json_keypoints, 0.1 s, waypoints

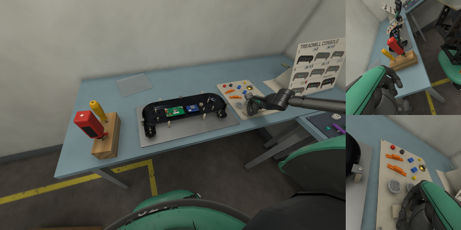R 422 -532 11, 0 -1 -100, 87 -49 0, 0, tips 18 35 106, 19 54 108, 6 43 72, -10 41 63, -21 39 57. L 342 460 223, -1 0 -100, -26 97 0, 16, tips 17 -25 107, 17 -68 108, 6 -43 74, -10 -41 66, -21 -39 59. Base. Head -15 47. Camera 117 -20 516, 59 -18 -79, -25 -97 2
{"right": {"points": [422.1, -531.7, 130.9, 413.1, -527.5, 10.9, 430.5, -537.4, 10.9], "thumb": [17.7, 35.2, 106.2], "index": [18.8, 54.0, 108.0], "middle": [6.2, 43.3, 71.6], "ring": [-9.8, 40.5, 63.4], "little": [-20.9, 39.4, 57.3]}, "left": {"points": [342.6, 459.9, 342.6, 337.1, 476.9, 222.6, 346.3, 442.4, 222.6], "thumb": [17.1, -25.2, 106.8], "index": [17.1, -68.4, 107.6], "middle": [6.2, -43.3, 73.7], "ring": [-9.7, -40.6, 66.3], "little": [-20.9, -38.7, 59.4]}, "base": [0.0, 0.0, 0.000], "head": [-0.258, 0.815]}

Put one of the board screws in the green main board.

{"right": {"points": [421.9, -532.7, 133.6, 413.1, -527.5, 13.6, 430.5, -537.4, 13.6], "thumb": [18.7, 40.2, 104.5], "index": [19.9, 49.1, 106.1], "middle": [6.2, 43.3, 69.2], "ring": [-9.8, 40.6, 61.1], "little": [-21.0, 39.4, 55.1]}, "left": {"points": [342.5, 459.9, 343.4, 337.0, 477.1, 223.4, 346.2, 442.3, 223.4], "thumb": [17.1, -25.3, 106.8], "index": [16.9, -68.6, 108.5], "middle": [6.2, -43.3, 73.9], "ring": [-9.8, -40.7, 66.4], "little": [-20.6, -38.6, 59.3]}, "base": [-0.1, 0.0, 0.001], "head": [-0.252, 0.815]}
